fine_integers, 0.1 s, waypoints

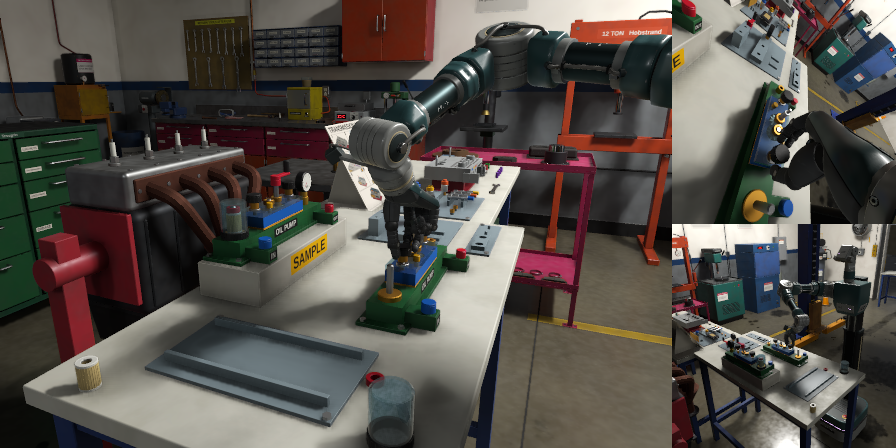R 503 -136 107, -1 0 -100, -22 -97 0, 35, tips 15 22 124, 24 72 125, 6 72 126, -10 40 66, -21 39 59. Base. Camera 268 651 392, 41 -87 -28, -91 -42 -1
50285,-13599,10682,-31182,3526,177,3483,1498,2199,12431,2371,7168,12545,647,7196,12558,-960,4023,6562,-2146,3909,5949,0,0,0

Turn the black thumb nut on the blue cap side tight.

50394,-13786,10703,-30646,-6851,171,3489,1515,2208,12433,2458,7081,12537,649,7177,12552,-963,4014,6562,-2128,3911,5953,-20,7,5
